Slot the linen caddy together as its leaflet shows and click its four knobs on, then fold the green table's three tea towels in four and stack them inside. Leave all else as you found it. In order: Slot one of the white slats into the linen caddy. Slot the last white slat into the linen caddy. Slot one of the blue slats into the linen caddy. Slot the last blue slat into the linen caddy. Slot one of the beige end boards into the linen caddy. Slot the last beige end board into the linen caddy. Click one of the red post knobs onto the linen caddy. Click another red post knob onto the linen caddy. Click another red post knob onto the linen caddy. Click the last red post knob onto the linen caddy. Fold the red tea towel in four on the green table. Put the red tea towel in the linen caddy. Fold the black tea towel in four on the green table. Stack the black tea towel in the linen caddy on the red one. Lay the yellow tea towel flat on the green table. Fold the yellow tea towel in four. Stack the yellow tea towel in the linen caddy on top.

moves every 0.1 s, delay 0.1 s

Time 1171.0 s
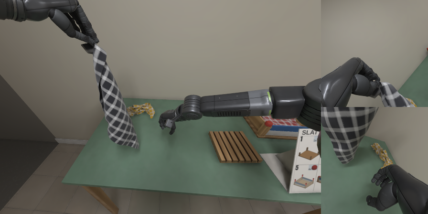C539 R506616346500600500433500575036t515521624i521572626m504572625r488573621l472575609e589539296 L448516345529582550459557429000t515457623i521448626m503454624r488453621l473452609e378551287 E505538

hold
hold
hold
hold
hold
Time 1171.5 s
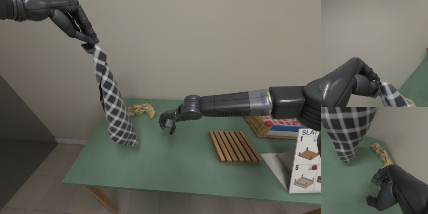C539 R506616346500600500433500575036t515521624i521572626m504572625r488573621l472575609e589539296 L448516345529582550459557429000t515457623i521448626m503454624r488453621l473452609e378551287 E505538

hold
hold
hold
hold
hold
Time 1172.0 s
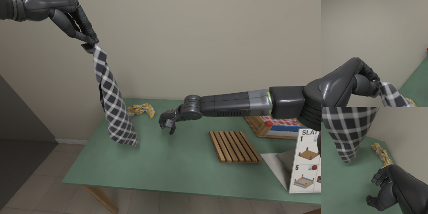C539 R506616346500600500433500575036t515521624i521572626m504572625r488573621l472575609e589539296 L448516345529582550459557429000t515457623i521448626m503454624r488453621l473452609e378551287 E505538

hold
hold
hold
hold
hold
